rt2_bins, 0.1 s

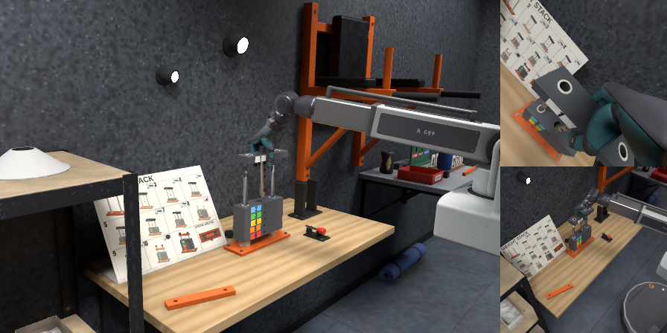R 697 304 295, -8 -9 -99, 95 29 -10, 34, tips 18 16 122, 21 70 123, 4 59 122, -12 62 120, -28 93 103. Base. Camera -374 1196 586, 77 -60 -21, -61 -79 2

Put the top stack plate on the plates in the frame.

0 131 129 126 128 128 128 205 128 128 128 128 128 128 128 128 128 128 128 128 128 128 128 128 128 128
